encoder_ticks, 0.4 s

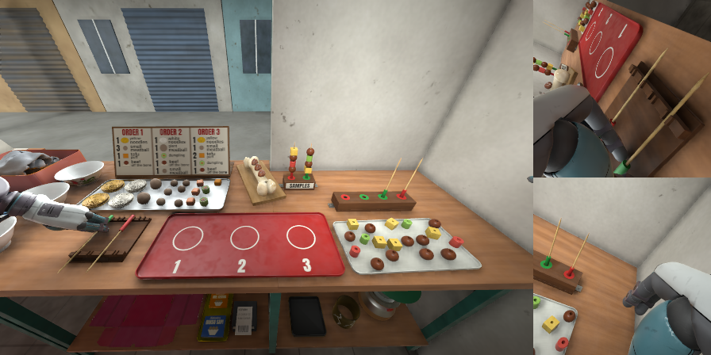R joints 34 87 20 108 83 -76 18, 632 -574 270, 0 0 -100, 100 0 0, 119, tips 21 -14 152, 30 130 154, 6 130 155. L joints 102 102 -87 99 135 -53 -112, 536 646 30, 42 8 -91, -18 98 0, 7, tips 21 -38 153, 23 -78 155, 8 -54 93. Torso joints 378. Base. Head 10 34. Camera 241 15 507, 82 14 -56, 17 -98 0
2430,3035,2271,3279,2987,1178,2248,119,21,-14,152,30,130,154,6,130,155,3213,3212,1055,3178,3583,1445,779,7,21,-38,153,23,-78,155,8,-54,93,378,0,0,2048,2161,2434

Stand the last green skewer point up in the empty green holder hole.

2430,3036,2270,3279,2988,1180,2249,119,21,-14,152,30,130,154,6,130,155,3212,3211,1054,3177,3582,1445,778,1,21,-43,153,25,-70,155,8,-54,93,378,0,0,2048,2161,2434
